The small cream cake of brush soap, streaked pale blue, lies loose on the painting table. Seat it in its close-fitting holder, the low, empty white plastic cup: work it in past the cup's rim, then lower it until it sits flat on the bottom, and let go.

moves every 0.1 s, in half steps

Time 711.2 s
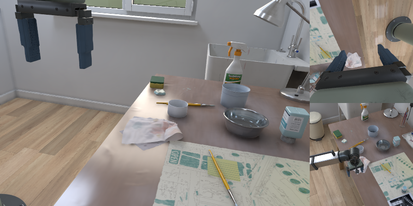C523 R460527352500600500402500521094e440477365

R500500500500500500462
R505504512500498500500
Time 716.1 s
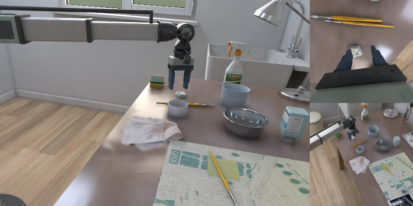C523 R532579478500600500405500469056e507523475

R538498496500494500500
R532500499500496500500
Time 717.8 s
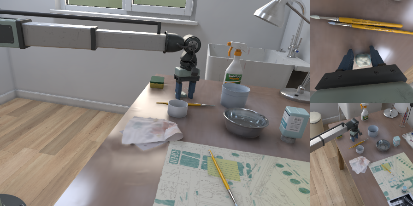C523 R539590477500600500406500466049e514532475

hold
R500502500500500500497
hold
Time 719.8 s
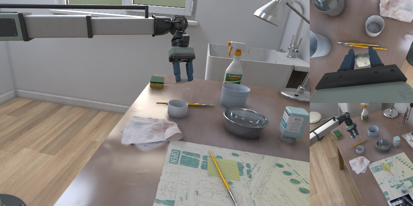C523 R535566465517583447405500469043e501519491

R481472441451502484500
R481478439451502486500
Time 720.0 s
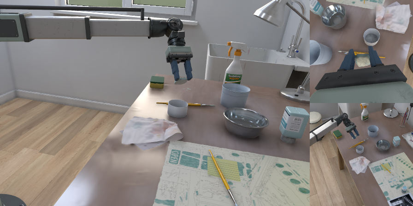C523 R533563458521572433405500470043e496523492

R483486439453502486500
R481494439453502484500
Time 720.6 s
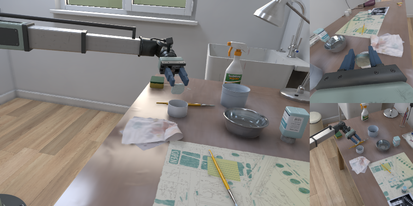C523 R528562442526534410404501472043e488541490

R495508486492500498500
hold
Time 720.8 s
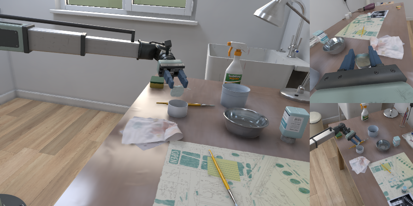C523 R527563440527530409404500472043e488544489

hold
hold
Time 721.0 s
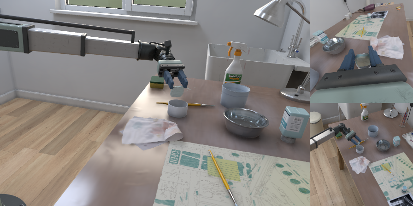C523 R527563440527530408404500472043e488544489

R502506494
R504514490
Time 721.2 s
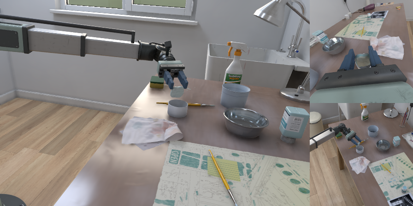C523 R528564440526530408404500472043e488544488

R504526490
R502532494
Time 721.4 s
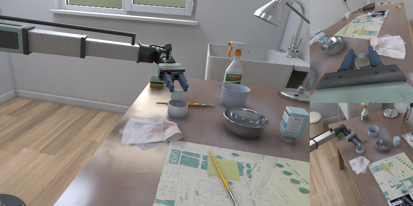C523 R528567439526530408404500472043e488547487

R502538496
R500538498
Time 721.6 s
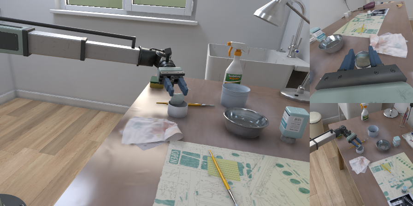C523 R528571438526530408404500472043e488550487

R500534498
R500524500
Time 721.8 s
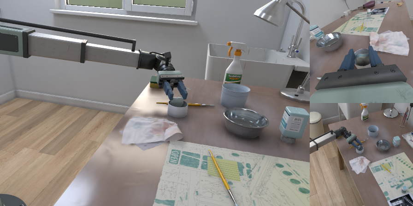C523 R528574438526530408404500472043e488553487

R500516500
R500510500
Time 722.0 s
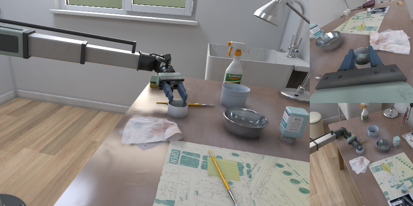C523 R528575438526530408404500472043e488555487

hold
R500502500
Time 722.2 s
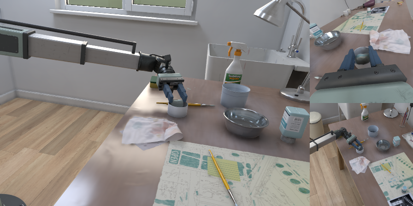C523 R528576438526530408404500472043e488555487

hold
hold
R500500500500500500507
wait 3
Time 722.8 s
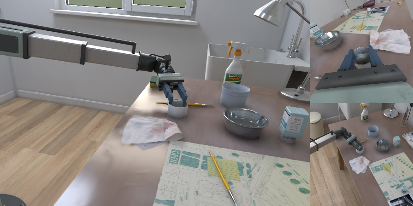C523 R528576438526530408404500472044e488555487

hold
hold
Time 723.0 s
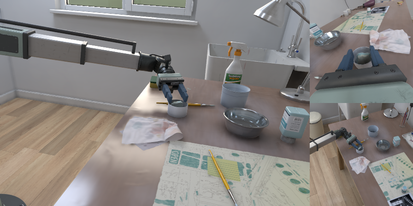C523 R528576438526530408404500472050e488555487

R500494502500500502500
R500484502504500502500
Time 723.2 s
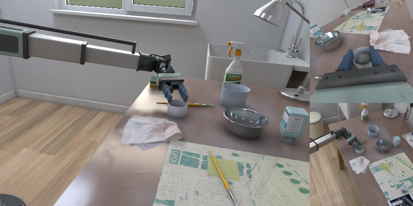C523 R528575438526530408404500472050e488555487

R498468504508500504540
R496448506512500503540
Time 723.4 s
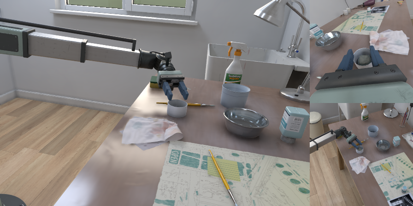C523 R528573439526533409404500472050e488551487

R495430516516500505540
R493422526520502507540
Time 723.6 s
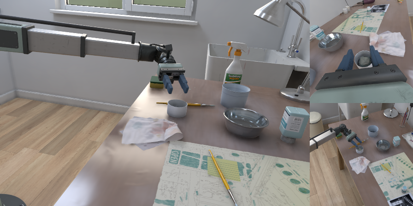C523 R527566440525538411404500472050e488542487

R491426532520500507540
R491444530516500505537
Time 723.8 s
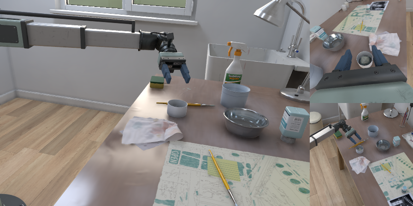C523 R527558443524545414404499473066e488532488

R493466520
R498486510
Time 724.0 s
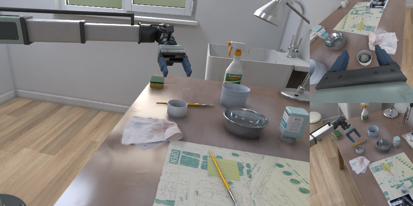C523 R526554446524549416404499472084e488526490

R500496502500500500500
hold
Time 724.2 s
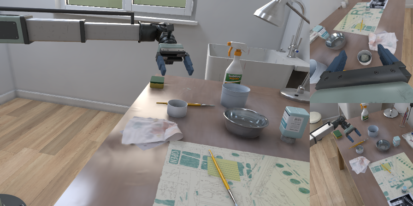C523 R526554446524549416404499472094e488526490

hold
hold
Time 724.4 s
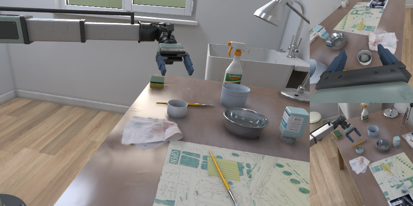C523 R526554446524549416404499472094e488526490

hold
hold
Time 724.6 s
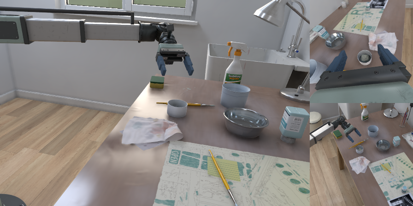C523 R526554446524549416404499472094e488526490

hold
hold
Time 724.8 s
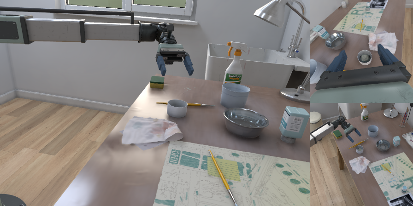C523 R526554446524549416404499472094e488526490

hold
hold
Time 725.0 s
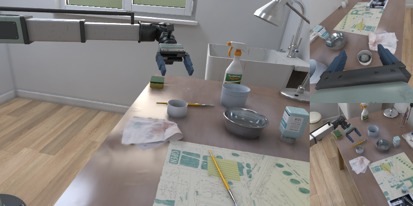C523 R526554446524549416404499472094e488526490

done
